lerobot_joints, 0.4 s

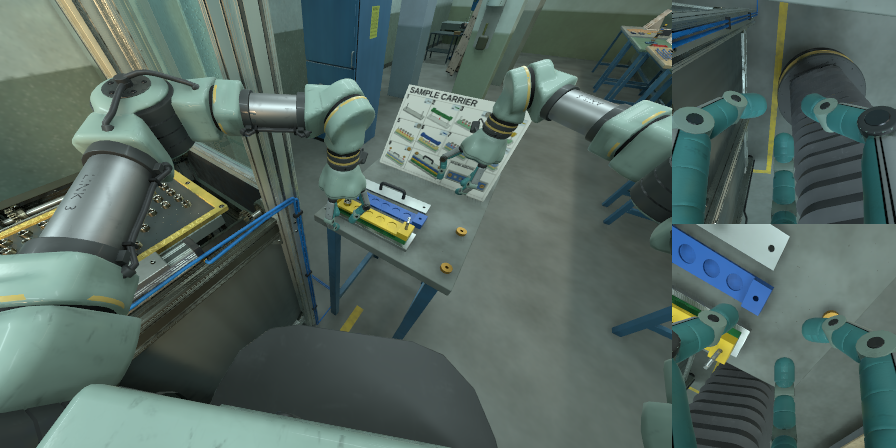R joints 100 32 -97 61 -110 104 -65, 641 -248 160, 6 13 -99, -48 -86 -14, 48, tips 0 -47 147, 21 12 146, -21 13 146. L joints 104 21 -96 101 -111 105 -36, 473 49 153, 1 0 -100, 13 -99 0, 33, tips 0 24 147, 21 -12 147, -21 -12 147. Torso joints 398. Base. Head 8 47. Camera 107 10 532, 67 10 -74, 14 -99 0
{"right_j1.pos": 100.3, "right_j2.pos": 31.9, "right_j3.pos": -96.7, "right_j4.pos": 60.7, "right_j5.pos": -109.8, "right_j6.pos": 104.2, "right_j7.pos": -65.1, "right_grip.pos": 34, "right_thumb_x.pos": 0.0, "right_thumb_y.pos": -47.3, "right_thumb_z.pos": 146.8, "right_index_x.pos": 21.2, "right_index_y.pos": 12.4, "right_index_z.pos": 146.1, "right_middle_x.pos": -21.2, "right_middle_y.pos": 12.7, "right_middle_z.pos": 146.4, "left_j1.pos": 103.6, "left_j2.pos": 20.5, "left_j3.pos": -96.0, "left_j4.pos": 100.7, "left_j5.pos": -111.3, "left_j6.pos": 104.7, "left_j7.pos": -36.3, "left_grip.pos": 23, "left_thumb_x.pos": 0.0, "left_thumb_y.pos": 24.3, "left_thumb_z.pos": 146.9, "left_index_x.pos": 21.1, "left_index_y.pos": -12.0, "left_index_z.pos": 147.0, "left_middle_x.pos": -20.9, "left_middle_y.pos": -12.2, "left_middle_z.pos": 146.7, "t1.pos": 398.3, "forward.pos": 0.0, "left.pos": 0.0, "turn_left.pos": 0.0, "pan.pos": 8.0, "tilt.pos": 47.0}

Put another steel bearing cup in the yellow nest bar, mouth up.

{"right_j1.pos": 100.3, "right_j2.pos": 31.8, "right_j3.pos": -96.7, "right_j4.pos": 60.6, "right_j5.pos": -109.8, "right_j6.pos": 104.2, "right_j7.pos": -65.2, "right_grip.pos": 34, "right_thumb_x.pos": 0.0, "right_thumb_y.pos": -47.2, "right_thumb_z.pos": 146.8, "right_index_x.pos": 21.2, "right_index_y.pos": 12.3, "right_index_z.pos": 146.1, "right_middle_x.pos": -21.1, "right_middle_y.pos": 12.6, "right_middle_z.pos": 146.1, "left_j1.pos": 105.0, "left_j2.pos": 42.4, "left_j3.pos": -91.7, "left_j4.pos": 127.8, "left_j5.pos": -111.4, "left_j6.pos": 109.3, "left_j7.pos": -7.7, "left_grip.pos": 23, "left_thumb_x.pos": 0.0, "left_thumb_y.pos": 24.5, "left_thumb_z.pos": 146.9, "left_index_x.pos": 21.3, "left_index_y.pos": -12.1, "left_index_z.pos": 147.0, "left_middle_x.pos": -21.2, "left_middle_y.pos": -12.4, "left_middle_z.pos": 146.9, "t1.pos": 398.3, "forward.pos": 0.0, "left.pos": 0.0, "turn_left.pos": 0.0, "pan.pos": 7.9, "tilt.pos": 47.0}
